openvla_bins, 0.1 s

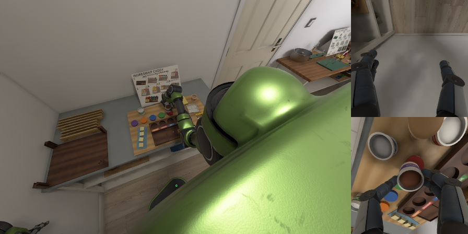R -66 -84 1004, 0 57 82, 88 40 -27, 44, tips 0 -30 145, 12 31 147, -12 31 147. L -640 595 544, -14 54 83, 25 83 -50, 126, tips 0 75 145, 12 -74 147, -12 -74 147. Base. Head -45 55. Camera 871, 0 -57 -82

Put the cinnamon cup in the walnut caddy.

145 133 124 127 135 135 59 128 128 128 128 128 128 128 128 128 128 128 128 128 128 128 255 128 128 128 128 128 128 128 128 128 128 128 128 128 128
